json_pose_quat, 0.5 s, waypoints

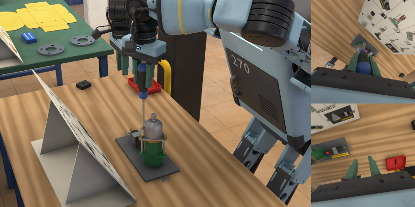R 435 -269 211, 0 0 -100, 0 -100 0, 31. L 493 17 316, 1 0 -100, 48 -88 1, 29. Base. Camera 924 926 849, -39 -76 -51, -89 45 2
{"right": {"position": [0.435, -0.269, 0.211], "rotation": [0.002, -1.000, 0.000, -0.001], "gripper": 0.031}, "left": {"position": [0.493, 0.017, 0.316], "rotation": [0.003, 0.969, 0.246, 0.005], "gripper": 0.029}, "base": [0.000, 0.000, 0.000]}

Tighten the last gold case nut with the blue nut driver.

{"left": {"position": [0.489, 0.003, 0.312], "rotation": [0.002, 0.799, 0.601, 0.003], "gripper": 0.000}}
